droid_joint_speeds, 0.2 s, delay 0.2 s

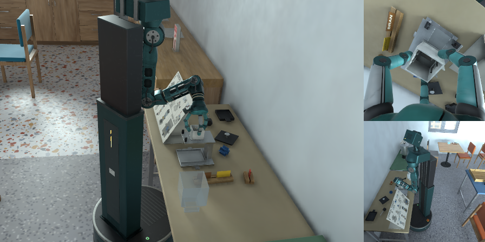R joints 45 -9 129 -53 -101 -120, 171 -258 180, -12 -18 -98, 56 80 -22, 62, tips 0 -36 152, 36 21 152, -35 20 152. Torso joints 734. Base. Camera -1016 -1158 1114, 65 56 -51, 68 -73 8

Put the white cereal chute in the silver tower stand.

[0.00, 0.10, 0.22, -0.06, -0.19, -0.26, 0.54, 0.000, -0.012, 0.002, 0.007, 0.007, 0.001, -0.004, 0.005, 0.001, 0.000, 0.000, 0.000, 0.00]
